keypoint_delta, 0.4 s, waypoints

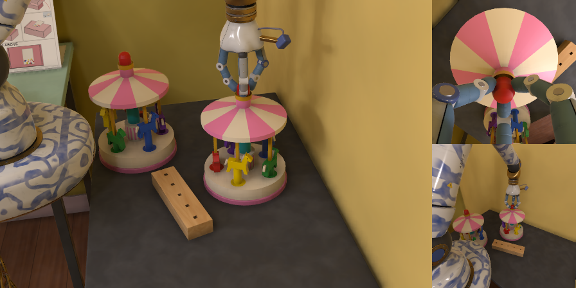R 33 520 1010, 0 100 0, -86 0 -51, 20, tips 0 -19 146, 16 9 145, -15 8 146. Base. Camera 759, -2 55 84, 100 4 0

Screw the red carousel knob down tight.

R500502500489499491511499508t500501499i499498499m502499499 B500500500
